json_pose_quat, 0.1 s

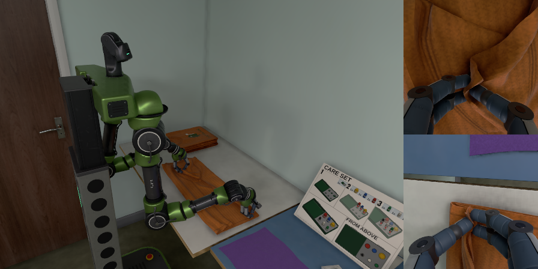R 537 -336 27, 31 0 -95, -94 -14 -31, 0, tips 0 -6 144, 12 8 144, -12 9 144. L 416 168 31, 19 0 -98, 92 -33 18, 0, tips 0 6 143, 12 -8 144, -12 -8 144. Base. Camera -210 -1059 919, 48 77 -42, 86 -52 3
{"right": {"position": [0.537, -0.336, 0.027], "rotation": [0.102, -0.746, 0.647, -0.121], "gripper": 0.000, "thumb": [0.000, -0.006, 0.144], "index": [0.012, 0.008, 0.144], "middle": [-0.012, 0.009, 0.144]}, "left": {"position": [0.416, 0.168, 0.031], "rotation": [0.056, 0.813, 0.575, 0.080], "gripper": 0.000, "thumb": [0.000, 0.006, 0.143], "index": [0.012, -0.008, 0.144], "middle": [-0.012, -0.008, 0.144]}, "base": [0.000, 0.000, 0.000]}

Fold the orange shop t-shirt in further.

{"right": {"position": [0.531, -0.336, 0.026], "rotation": [0.086, -0.749, 0.649, -0.103], "thumb": [0.000, 0.009, 0.136], "index": [0.012, -0.002, 0.139], "middle": [-0.012, -0.002, 0.139]}, "left": {"position": [0.400, 0.169, 0.030], "rotation": [0.050, 0.816, 0.571, 0.072], "thumb": [0.000, -0.009, 0.135], "index": [0.012, 0.002, 0.139], "middle": [-0.012, 0.002, 0.140]}}
